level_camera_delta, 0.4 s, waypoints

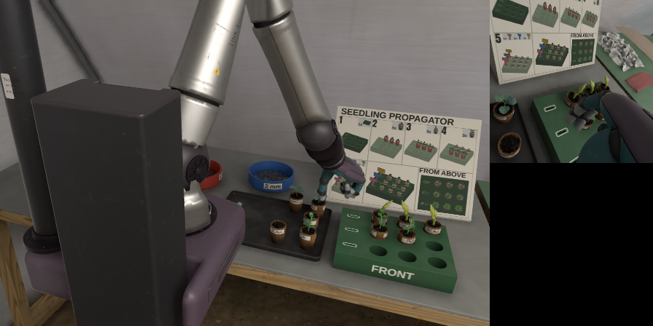R 233 493 855, -9 97 21, 92 0 39, 53, tips 15 13 124, 24 81 126, 6 80 125, -10 40 66, -22 39 60. Base. Camera 662, 1 44 90, 100 -3 0

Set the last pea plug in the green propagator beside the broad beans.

R448538503502501501500t500500500i500501500m500500500r500500500l500500500 B500500500
